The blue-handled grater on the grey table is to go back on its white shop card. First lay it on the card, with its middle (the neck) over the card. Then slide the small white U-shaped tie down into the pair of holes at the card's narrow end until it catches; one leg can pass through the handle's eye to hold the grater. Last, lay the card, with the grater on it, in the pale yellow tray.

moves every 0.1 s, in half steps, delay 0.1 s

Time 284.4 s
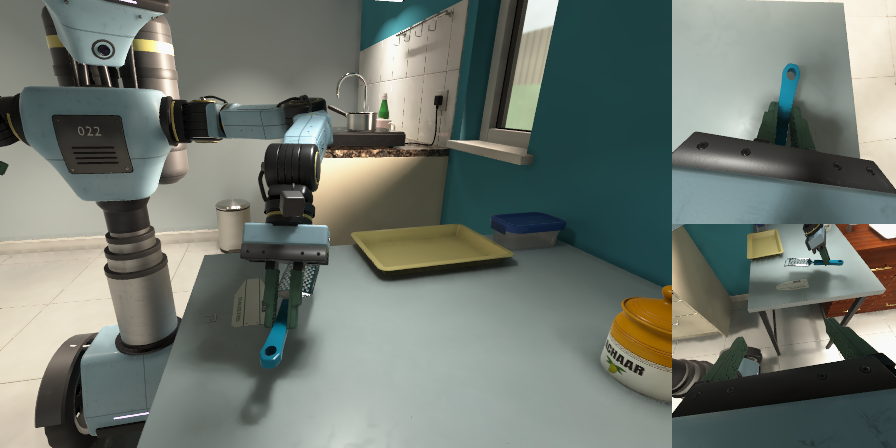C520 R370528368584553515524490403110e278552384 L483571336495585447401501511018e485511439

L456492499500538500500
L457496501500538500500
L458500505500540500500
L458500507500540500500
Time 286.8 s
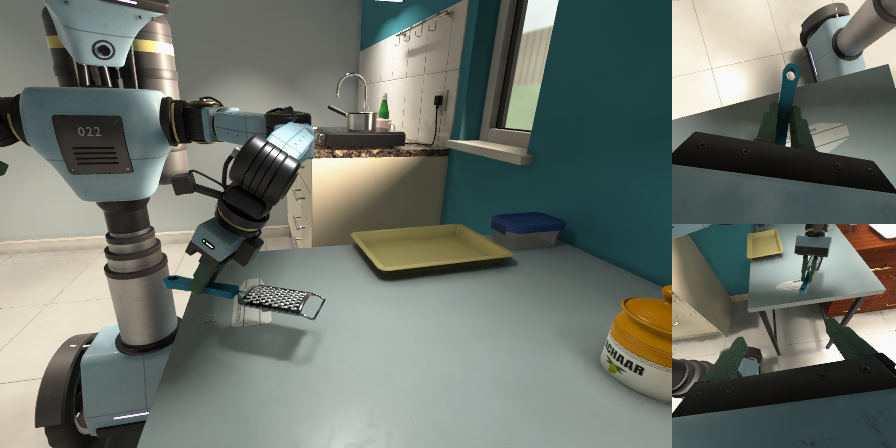C520 R370528368584553515524490403110e278553384 L450570360449585515528500596018e477517427

L508498525500540500500
L512500524500540500500
L514500523500538500500
L516500521500538500500
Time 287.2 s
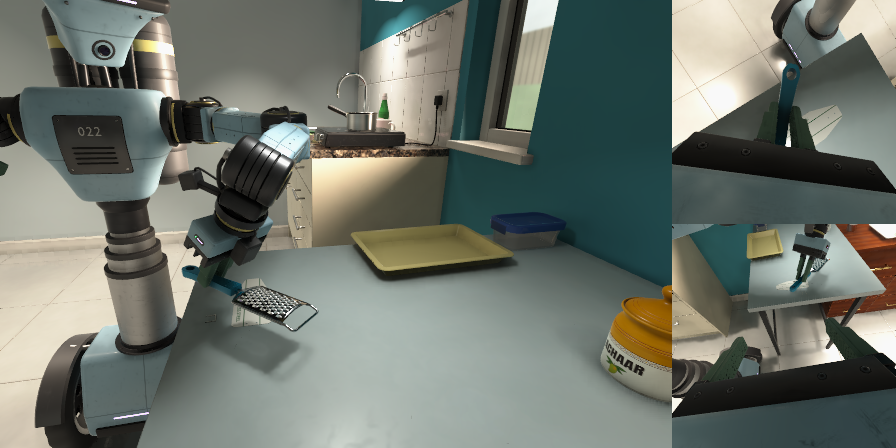C520 R370528368584553515524490403110e278553384 L452570365455585529555501584018e475517424

L518500520500538500500
L519504518499538498500
L521506517499538498500
L524512514500538500500
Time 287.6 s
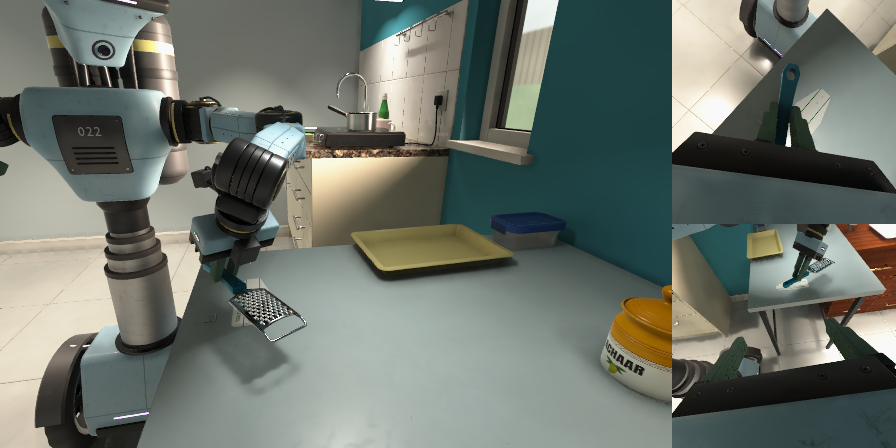C520 R370528368584553515524490403110e278553384 L456570370465585540576501565018e473517422

L525516510500538500500
L527522508501538498500
L527526508499540498500
L529528507500540500500
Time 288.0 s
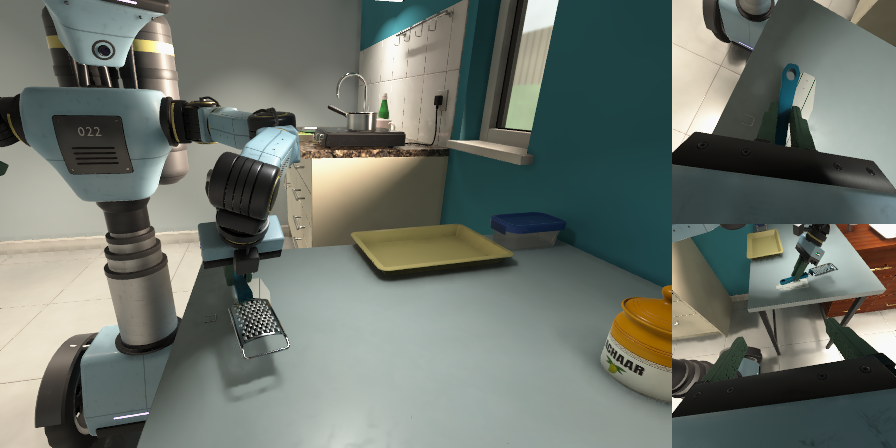C520 R370528368584553515524490403110e278553384 L462574372479585549592500540018e470518419

L528526505500536500500
L517516502500522500500
hold
hold
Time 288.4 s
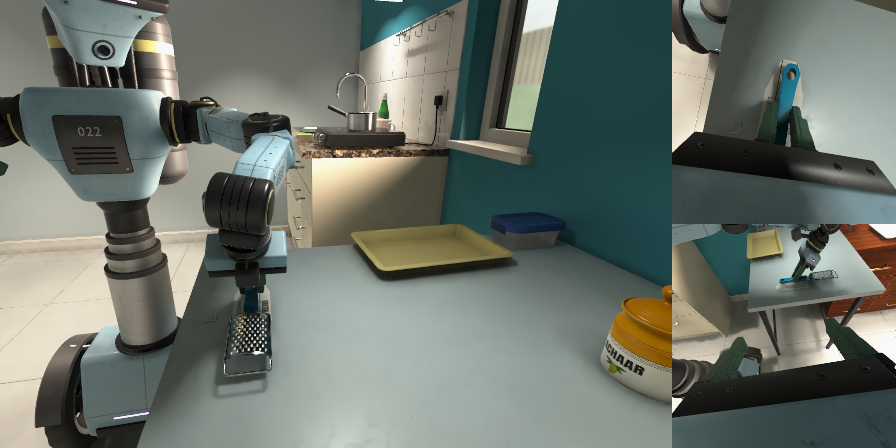C520 R370528368584553515524490403110e278553384 L466578373489584552598501520018e468519417

L500500500
L500502500
L499510502499498498500
L497516505499496498500
L497520505
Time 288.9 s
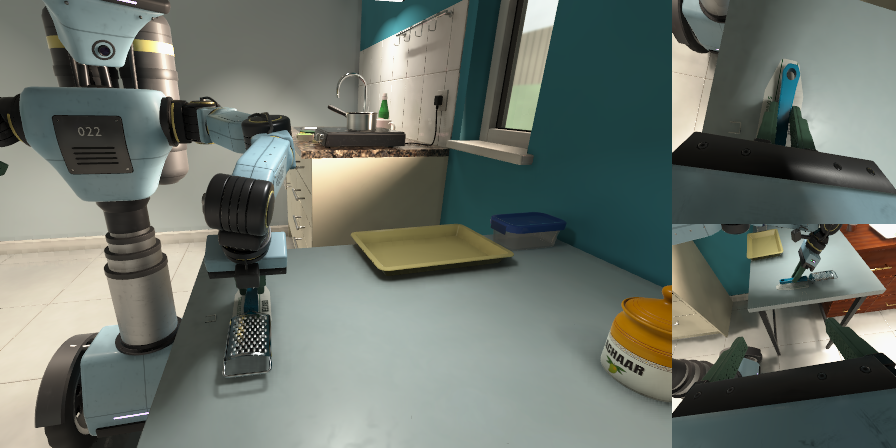C520 R370528368584553515524490403110e278553384 L466579373489585552598500520018e468520418

L499518502499498502500
L500512500
L500508500
hold
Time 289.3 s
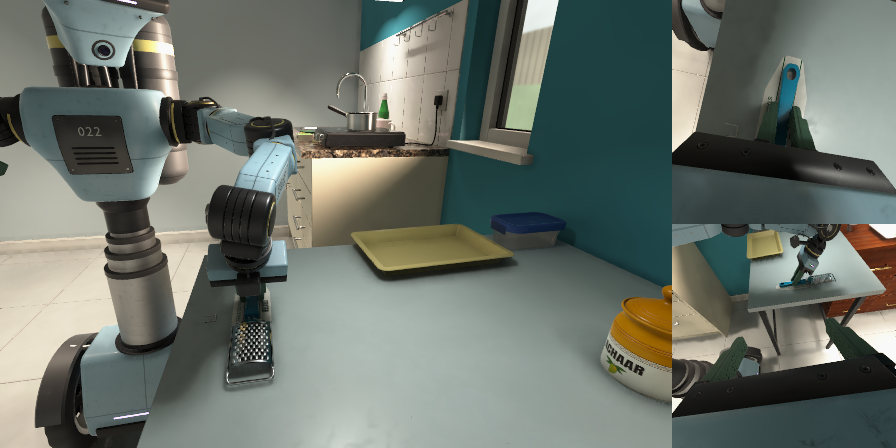C520 R370528368584553515524490403110e278553384 L466583374488585552598501522018e468522418

L500504500499500498524
hold
hold
L500500500
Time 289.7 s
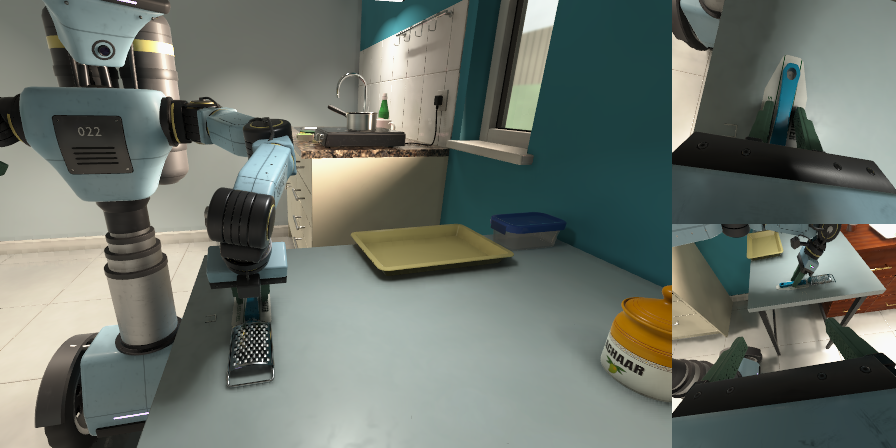C520 R370528368584553515524490403110e278553384 L466584374488585552598500522037e468522418

hold
hold
L500488500
L498476501500498500494
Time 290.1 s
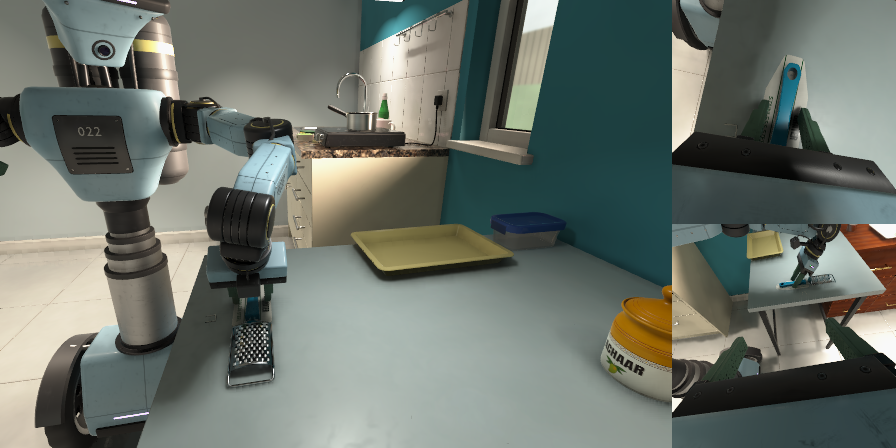C520 R370528368584553515524490403110e278553384 L466583374489585552598500522042e468522418

L492474500497484503500
L485482498493472506490e522488519
L483486496493466506500e523488523
L480486495493464506500
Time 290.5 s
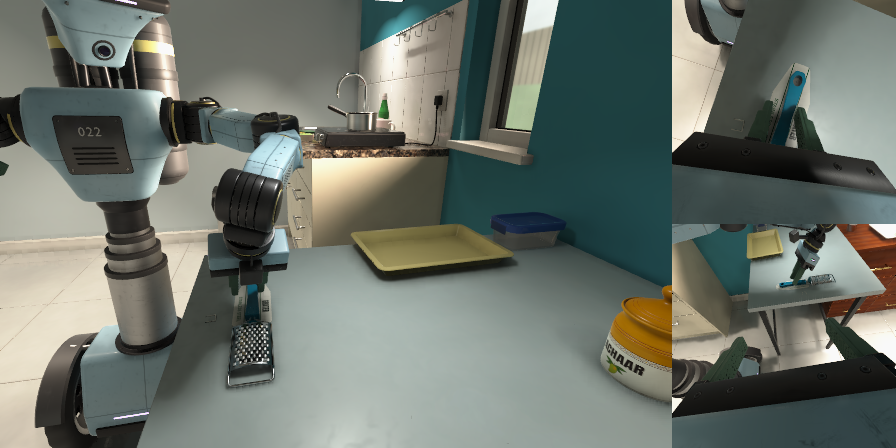C520 R370528368584553515524490403110e278553384 L464579373480586547594503535032e471519421

L480488495495462505500
L482490494496462507500
L481490492496464509500
L483490492496464509500
